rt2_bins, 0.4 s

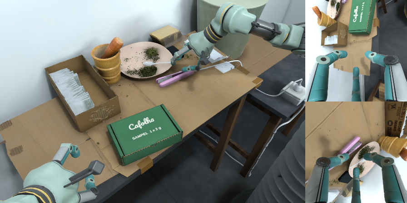R 654 23 96, 48 37 -79, 79 21 58, 42, tips 0 -29 147, 25 15 146, -25 15 146. L 466 525 169, 53 -47 -71, -84 -41 -36, 51, tips 0 33 147, 29 -17 147, -29 -17 147. Base. Camera 179 539 619, 54 -43 -72, -64 -77 -2

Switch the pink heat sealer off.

0 151 107 127 108 102 156 184 128 129 128 127 127 128 128 127 128 128 128 128 128 128 128 164 128 128 128 128 128 128 128 128 128 128 128 128
